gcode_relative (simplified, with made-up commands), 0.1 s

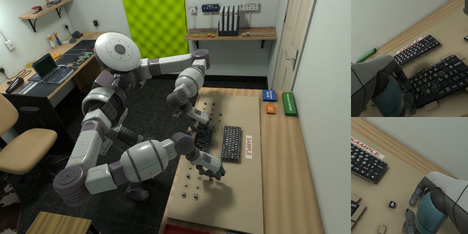R 702 -418 36, -1 1 -100, 99 -12 -1, 5, tips 24 40 134, 26 77 135, 8 55 93. L 620 -143 41, 0 0 -100, -100 -6 0, 1, tips 24 -42 133, 27 -72 136, 9 -55 79. Camera 780 -1047 964, -24 72 -65, 97 21 -11

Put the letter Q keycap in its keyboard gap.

T1 G91 G1 X0.3 Y-0.9 Z-3.2 A-0.2 B-0.1 C0.0 S5.3
T2 G91 G1 X-1.1 Y-5.5 Z-4.3 A0.0 B0.0 C0.0 S0.4
